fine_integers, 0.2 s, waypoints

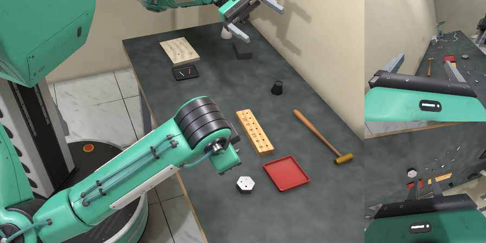R 624 -91 125, 6 50 -86, -76 58 29, 32. L 579 293 224, 86 -50 -7, -48 -77 -42, 110. Camera 756 -577 719, -30 64 -71, 90 43 0
62428,-9064,12500,-11483,25471,6543,3162,57882,29272,22443,20018,-10398,20984,11000

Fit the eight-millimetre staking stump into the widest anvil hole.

63069,-7098,11364,-15764,23776,5019,2462,57880,29254,22449,20006,-10412,20993,11000
